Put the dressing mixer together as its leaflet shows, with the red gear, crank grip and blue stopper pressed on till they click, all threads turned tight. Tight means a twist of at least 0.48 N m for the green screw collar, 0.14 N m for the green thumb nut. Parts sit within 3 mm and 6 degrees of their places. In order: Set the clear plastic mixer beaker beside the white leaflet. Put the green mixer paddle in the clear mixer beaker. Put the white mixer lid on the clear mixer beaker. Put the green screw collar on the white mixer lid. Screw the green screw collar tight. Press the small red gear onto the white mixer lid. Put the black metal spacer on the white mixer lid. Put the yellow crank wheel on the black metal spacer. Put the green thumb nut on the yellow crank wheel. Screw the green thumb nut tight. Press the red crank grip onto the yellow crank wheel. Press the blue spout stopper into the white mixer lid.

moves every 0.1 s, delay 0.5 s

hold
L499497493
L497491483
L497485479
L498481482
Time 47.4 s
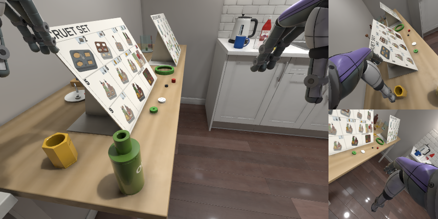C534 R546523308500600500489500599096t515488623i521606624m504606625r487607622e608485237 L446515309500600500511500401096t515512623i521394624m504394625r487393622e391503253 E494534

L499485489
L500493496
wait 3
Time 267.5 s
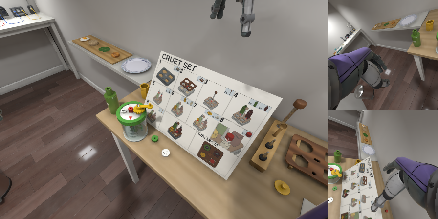C546 R533523337500600500479500598096t515488623i524605624m506606625r490540570e595475263 L398567302500600500530500404028t515475624i524432625m506432625r490459566e374529210 E488546

R525497500501506501500
R532497499501507501500
R538499498502509501500e519513482
R543501497502510502500e520517480
R544504495501510503500e523522480
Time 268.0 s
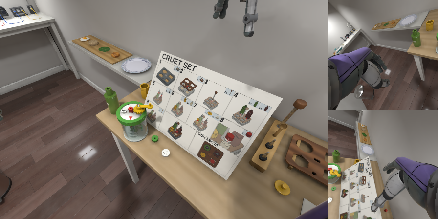C546 R535523337500600501481499598096t515488623i524605624m506606625r490540566e596475263 L398567302500600500530500404028t515475624i524432625m506432625r490459566e374529210 E488546

R544510494499510503500e524528483
R542514493499509504500e524533485
R536520493498508504500e522537489
R529522493498507504500e520539493
R521527494497505504500e518542499
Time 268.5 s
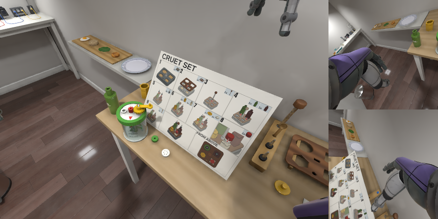C546 R554522337497600504496496600096t515488623i524605624m506606625r490540566e606482255 L398567302500600500530500404028t515475624i524432625m506432625r490459566e374529210 E488546

R511527497497502504500e514542505
R501529500497500503500e510541511
R492528502497497502500e505539519
R485522503498496500500e502534522
R479519504498494499500e499531528
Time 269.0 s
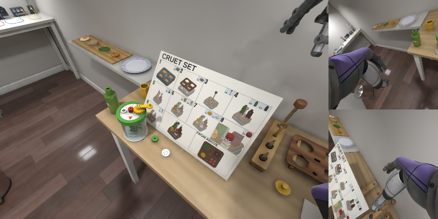C546 R573532333488599503511499599096t515488623i524605624m506606625r490540566e618501248 L398566302500600500530500404028t515475624i524432625m506432625r490459566e374529210 E488546

R475515506499493498500
R473511506500493496500
R473506505500493495500e491512530
R474503505501493495500
R476500504502493495500
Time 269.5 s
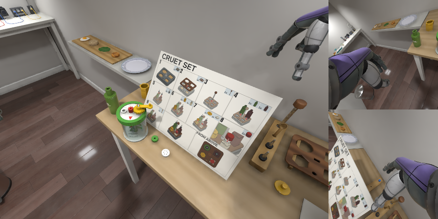C546 R570545333484599498507503600096t515488623i524605624m506606625r490540566e622522255 L398566302500600500530500404028t515475624i524432625m506432625r490459566e374529210 E488546

R479501503502494494500e490500521
R484498502502496495500
R487497502502497496500
R491499501502497497500
R495499501
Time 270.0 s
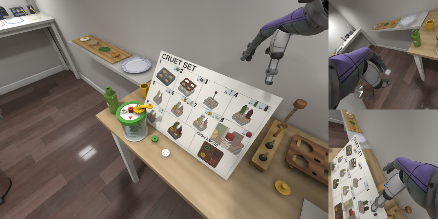C546 R556549336492600497494503600096t515488623i524605624m506606625r490540566e618531270 L398566302500600500530500404028t515475624i524432625m506432625r490459566e374529210 E488546

hold
hold
R498501499i500498501
R489502497500504500500t500506501i500491501m500494500e495498509
R477503494500509500500t500511501i500486501m500488500
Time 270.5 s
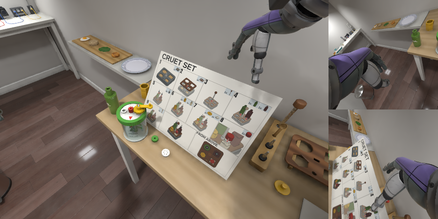C546 R549549337500600500488500599096t515488623i524605624m506606625r490540566e613531280 L398567302500600500530500404028t515475624i524432625m506432625r490459566e374529210 E488546

R463504490501514500500t500511501i500488500m500488500
R452505488501518501500t500513500i500490499m500488500e460496547
R445506486501520501500t500513500i500489500m500488500e450483549
R442507485501522501500t500513500i500488500m500488500e442470545
R444513486501523501500t500513500i500487500m500488500e437467538
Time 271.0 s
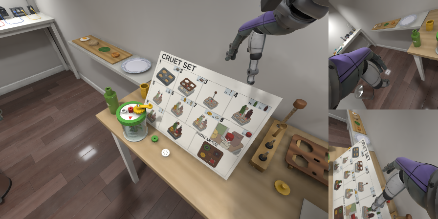C546 R546549336500600500491500600095t515491624i524599626m506603625r490540566e612531281 L398566302500600500530500404028t515475624i524432625m506432625r490459566e374529210 E488546

R448522488501524501500t500511500i500494500m500488500e435466529
R457534491501525501500t500509500i500495500m500495500e439472521
R465543495501525501500t500502500i500497500m500495500e443478513
R476552498501523501500t500502500e451490509
R483552500501521502500t500506499i500496499m500495499r500500499e457496506
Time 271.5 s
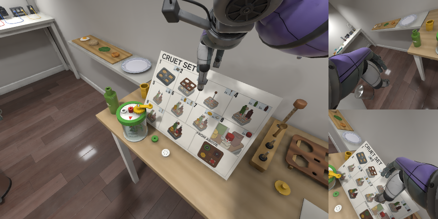C546 R519553329499600503526498596056t515511624i524580625m506583625r490540566e590525304 L398566302500600500530500404028t515475624i524432625m506432625r490459566e374529210 E488546

R488549501501517502500t500501500i500499500m500499500e464500504
R491539502501511501500t500505499i500497500m500497499e474506503
R493533502500505501500t500498500i500501500m500501500e483514503
R495533502i500501500r500500501e488519504
R496531503500500500500
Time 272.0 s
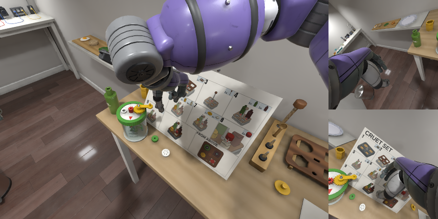C546 R500575326500600505565496576038t515520624i524573625m506573625r490540566e558512314 L398566302500600500530500404028t515475624i524432625m506432625r490459566e374529210 E488546

R496532502
R497531502
R497531502
R498528503
R498521503
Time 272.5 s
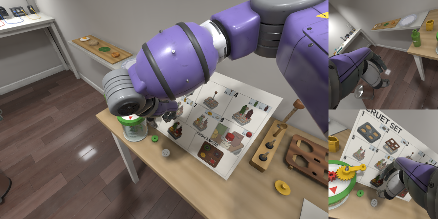C546 R496595327499600506575497566035t515522624i524572625m506572625r490540566e545516316 L398566302500600500530500404028t515475624i524432625m506432625r490459566e374529210 E488546

R498513501
hold
hold
hold
R497506503
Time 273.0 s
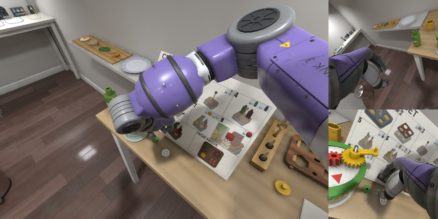C546 R494610328499600505575497566036t515521624i524572625m506572625r490540566e540528317 L398566302500600500530500404028t515475624i524432625m506432625r490459566e374529210 E488546

R493513506
R491517507501500500500e495520499 L500500500
R491516507e498524498
R494516505
R496514504
R498514502
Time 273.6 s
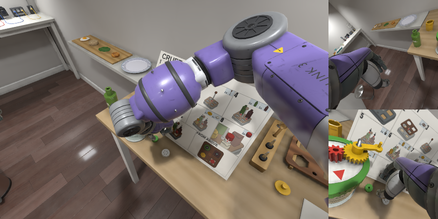C546 R493613329499600506575497566036t515521624i524572625m506572625r490540566e539530317 L398566302500600500530500404028t515475624i524432625m506432625r490459566e374529210 E488546

R499513501
R499508500
hold
R500500500
hold
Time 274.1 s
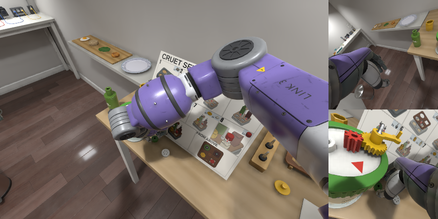C546 R490622332499600506575496566036t515521624i524572625m506572625r490540566e536540316 L398566302500600500530500404028t515475624i524432625m506432625r490459566e374529210 E488546

Rt500502500i500498500m500498500
Rt500504500i500496500m500496500
Ri500496500
Rt500503500i500496500m500496500
Rt500503500i500496500m500496500
Ri500496500m501496500
Rt500503500i500496500m501496500
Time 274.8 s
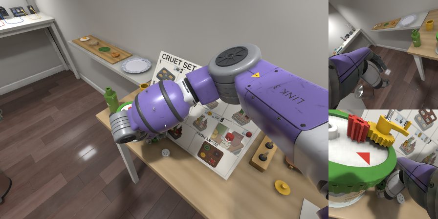C546 R489625333499600507575496566035t515522624i524572625m506572625r490540566e535542316 L398566302500600500530500404028t515475624i524432625m506432625r490459566e374529210 E488546

Rt500503500i500496500m500496500
Rt500499500i500501500m500496500
Rt500504499i499498499m500499499r500500499
Rt501513497i499494498m500496498r500500497
Rt502521494i499491497m499493497
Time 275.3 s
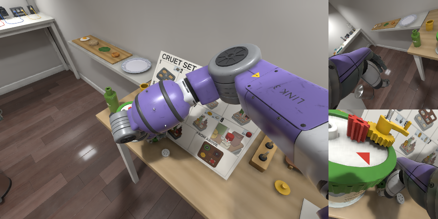C546 R489625333499600507575496566024t515526624i524565625m506566625r490540566e535542316 L398566302500600500530500404028t515475624i524432625m506432625r490459566e374529210 E488546

Rt501515496i499493498m499494498r500500497
Rt501515496i499492498m500493498r500500497
Ri498491498m500493497r500500497
Rm500492497r500500497
Rt502516496r500500497
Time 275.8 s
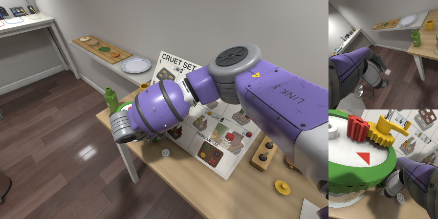C546 R489625333499600507575496566021t515528624i524564625m507563625r490540565e535542316 L398566302500600500530500404028t515475624i524432625m506432625r490459566e374529210 E488546

R500498500t502517495i499491497
R501490499r500501497
R503480498t502518495i499490497
R506470495t502518494
R509463493t502519494m500492497r500501499e514475503
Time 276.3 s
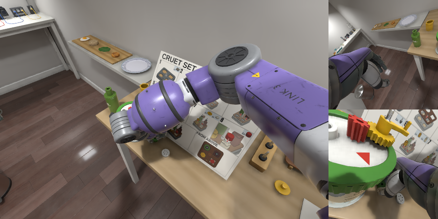C546 R489625333499600507575496566020t515529624i524563625m506563625r490540560e535542316 L398566302500600500530500404028t515475624i524432625m506432625r490459566e374529210 E488546

R507452493t503520494i498490497m500491497e514468503
R505442496t503521493i497489496m500490496r500502499e513463501
R501436499m499490496e508452497
R497437503499499500500e500440491
R492449506499493500500e499449490
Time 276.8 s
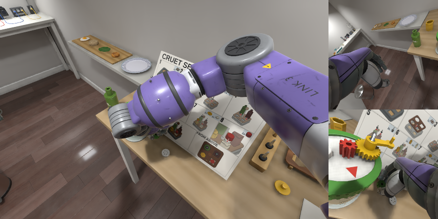C546 R491616331499600507575496566019t515529624i524563625m506563625r490541557e538538317 L398566302500600500530500404028t515475624i524432625m506432625r490459566e374529210 E488546

R488466509500484500500e504472493
R487479511500475500500e510485495
R489488511500470500500e516490496
R489494510500468500500e520499499
R487496510500467500500e522505501
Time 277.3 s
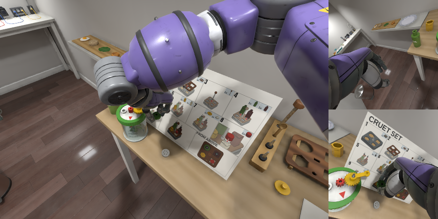C546 R492585330498600507574497567019t515529624i523563625m506563625r490543556e543515316 L398566302500600500530500404028t515475624i524432625m506432625r490459566e374529210 E488546

R486496511500467500500e522504500
R486496512500468501500e521502498
R486497512500468501500e521503498
R486499512500468501500e519507499
R489503510500473501500e514508500
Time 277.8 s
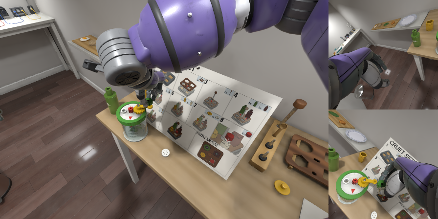C546 R485577336496600505533497594019t515529624i523563625m506563625r490543556e549506313 L398567302500600500530500404028t515475624i524432625m506432625r490459566e374529210 E488546

R492506508501481501500
R495514504500490501500
R498519501t501520493i499488496
R499514500
R500504500500500500500
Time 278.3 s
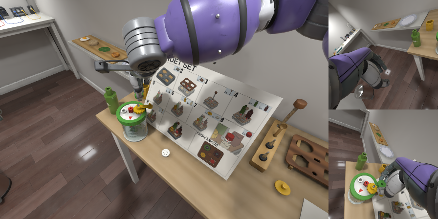C546 R478575341494600501475497597019t515529624i523563625m506563625r490543556e560508313 L398566302500600500530500404028t515475624i524432625m506432625r490459566e374529210 E488546

hold
hold
R500501500
R500503501501500500500
R500505500
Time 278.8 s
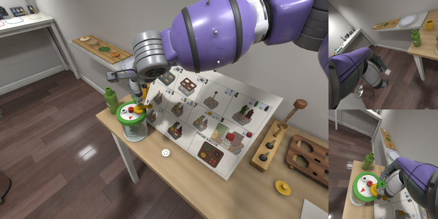C546 R476582342494600501463497593019t514529624i524563625m506563625r490543556e561513314 L398566302500600500530500404028t515475624i524432625m506432625r490459566e374529210 E488546

R500505500
R500505500
R500505500
R500506500
R500506500
R500506500
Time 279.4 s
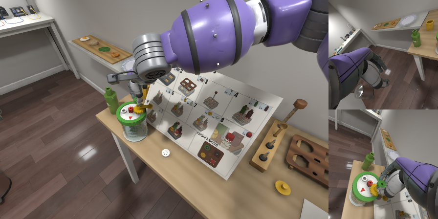C546 R476583343494600502463496593019t514529624i524563625m506563625r490543556e561514314 L398566302500600500530500404028t515475624i524432625m506432625r490459566e374529210 E488546

R500505500
R500505500
R500500500
hold
hold
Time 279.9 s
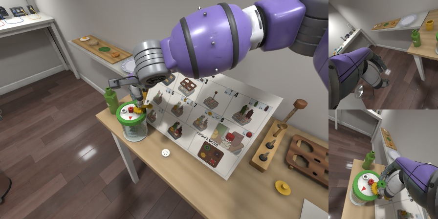C546 R476586343494600502463496593019t514529624i524563625m506563625r490543556e561515314 L398566302500600500530500404028t515475624i524432625m506432625r490459566e374529210 E488546

Rt503521494
hold
hold
R500501500500504500500
R500501500500521500500
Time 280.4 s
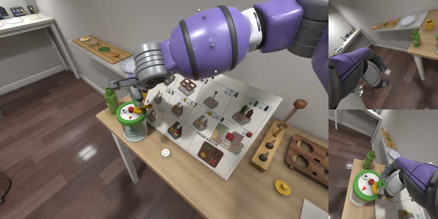C546 R476586343494600502463496593019t514529624i524563625m506562625r490543556e561516315 L398566302500600500530500404028t515475624i524432625m506432625r490459566e374529210 E488546

R500502500500537500500
R500503500500545500500
R500502500500547499500
R500502500500548499500
R499503500500547499500
R499503500500546499500
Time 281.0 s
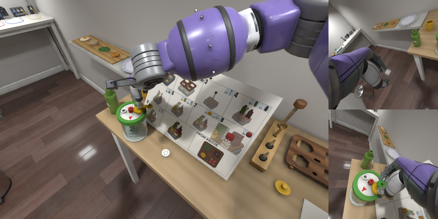C546 R476586343494600502474496596019t514529624i524563625m506562625r490543556e558516315 L398566302500600500530500404028t515475624i524432625m506432625r490459566e374529210 E488546

R500503500500542499500
R500503500500525499500t505521493
hold
hold
R500503500500500500500
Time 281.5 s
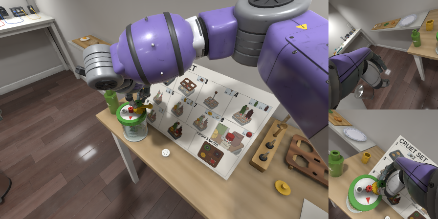C546 R476586343497600506555497584019t514529624i524562625m506562625r490543556e537522316 L398566302500600500530500404028t515475624i524432625m506432625r490459566e374529210 E488546

Rt502515496i498492498m500494498e499496499
R500501501t500504499i499498499m500498499
R500500501500500500500t500499500i500501500m500501500e499493499
Rt500499500m500501500
R500500500t500499500i500502500m500502500
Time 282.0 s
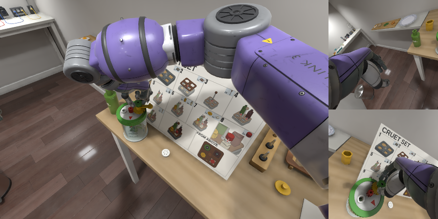C546 R476586343501600507582496556019t515529624i524562625m506562625r490543556e527526315 L398566302500600500530500404028t515475624i524432625m506432625r490459566e374529210 E488546

R500499500t500498500i500502500m500503500
R500499500500495500500t500494500i500507500m500508500r500499502e502492500
R500499501500476500500t500494500r500498506e517485502
R501499500500457500500t500497500i500505500r500497507
R502499500500448500500r500498506
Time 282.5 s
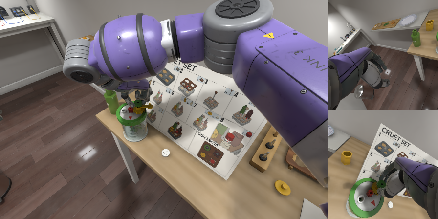C546 R476586343501600507583496556022t515527624i524564625m506564625r490543556e527523315 L398566302500600500530500404028t515475624i524432625m506432625r490459566e374529210 E488546

R501500500500446501500m501501500r500499505
R500500500500446501500
R500500500500446500500
R501500501500446500500e549500493
R501500501499447501500
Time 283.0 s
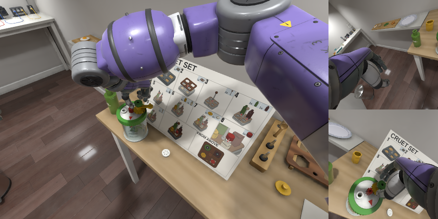C546 R476586343499600507560496580035t515521624i524571625m506572625r490541561e534519315 L398566302500600500530500404028t515475624i524432625m506432625r490459566e375529210 E488546

R501500501499455501500e529498493
R500501501499462501500
R499499501500465501500
R500498502500466501500
R500500503500468501500
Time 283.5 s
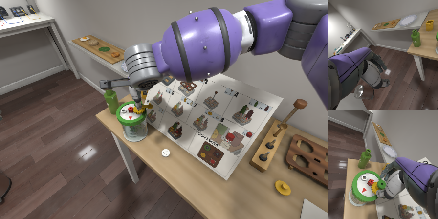C546 R476586343495600502466496594036t515521624i524572625m507572625r490540566e560517315 L398566302500600500530500404028t515475624i524432625m506432625r490459566e374529210 E488546

R499500502500468501500e502534504
R499500501500465500500e496549505
R500501501500458500500e483550506
R500501501499453500500
R500501500500450500500
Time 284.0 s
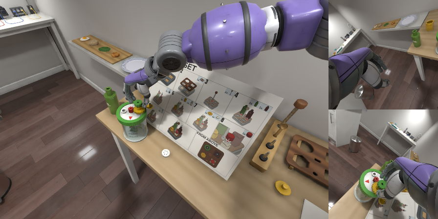C546 R476586342495600498412497547036t515521624i524572625m507572625r490540566e569517313 L398566302500600500530500404028t515475624i524432625m506432625r490459566e375529210 E488546

R499500500500447500500
R498501500500446500500e429496502
R498500499500455500500
R499498499501477499500
hold
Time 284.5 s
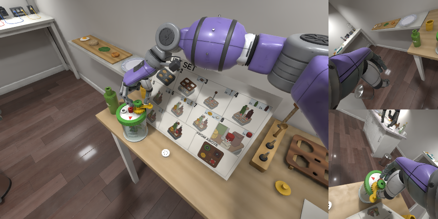C546 R476586343498600494402496479036t515521624i524572625m507572625r490540566e563537315 L398566301500600500530500404028t515475624i524432625m506432625r490459566e374529210 E488546

hold
hold
hold
R499501501
R499501501
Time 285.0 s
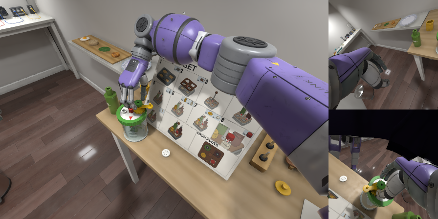C546 R476586342501600492447494416036t515521624i524572625m507572625r490540566e535537316 L398566302500600500530500404028t515475624i524432625m506432625r490459566e375529210 E488546

hold
hold
R500501500t500502500i500499500m500498500
Rt500505500i500496500m500496500
Rm500496500
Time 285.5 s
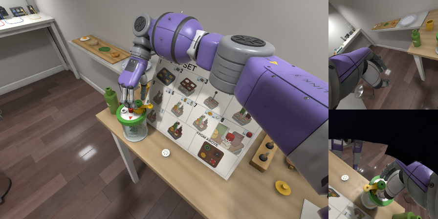C546 R476586343502600493447495415036t515521624i524572625m507572625r490540566e534537316 L398566302500600500530500404028t515475624i524432625m506432625r490459566e375529210 E488546

Rt500504500i500496500m500496500
Rt500504500i500496500m500496500
Rt500504500i500496500m500496500
Rt500501500i500496500m500496500
R500500499t500499500i499496500m500496500
Rt500505499i499499500m500499500
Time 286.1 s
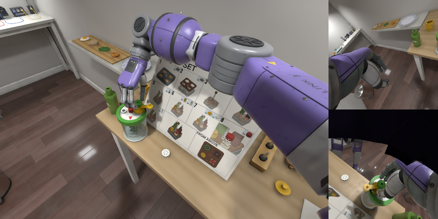C546 R476586343502600494447496415029t515525624i524569625m507569625r490540566e534537316 L398566302500600500530500404028t515475624i524432625m506432625r490459566e374529210 E488546

Rt501514496i499496498m499496498r500501498
Rt502522493i499493497m499493496r500500497
Rt502522493i499491497m499492496
R500500499m500491497r500500497
Rr500500497
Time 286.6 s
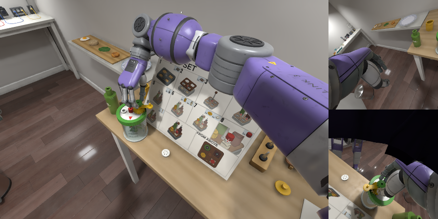C546 R476586343502600494447496415023t515526625i524564625m507564625r490540566e534537316 L398566302500600500530500404028t515475624i524432625m506432625r490459566e374529210 E488546

hold
Rr500500497
hold
hold
R500501499500512500500r500501498
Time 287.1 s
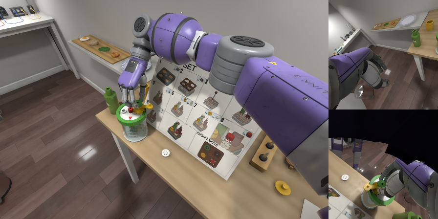C546 R476586342502600494447496415019t515530624i524564625m506564624r490540562e534537316 L398566302500600500530500404028t515475624i524432625m506432625r490459566e374529210 E488546

R501502500500533500500
R502503500500548500500
R502503500500554500500r500501499
R501503501500554500500
R501502501500555500500
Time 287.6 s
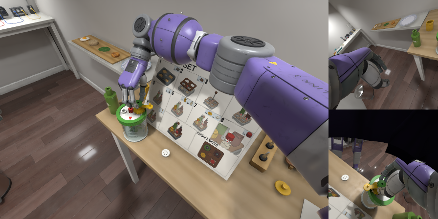C546 R476586342502600494446496416019t515529624i524564625m506564625r490541558e534537316 L398566302500600500530500404028t515475624i524432625m506432625r490459566e374529210 E488546

R501503500501553501500
R502504500502551501500
R501503499502552500500
R500503499499555501500
R500503500499558501500
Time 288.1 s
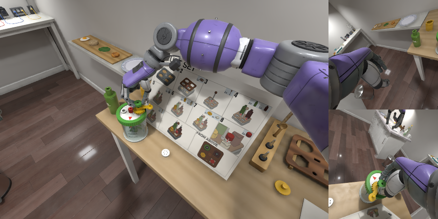C546 R476586342498600494401497489019t515530624i524564625m506564625r490542556e563539315 L398566302500600500530500404028t515475624i524432625m506432625r490459566e374529210 E488546

R500503501500557501500
R500503501501556500500
R500503501501555499500
R500503501500554499500
R500503501500554499500
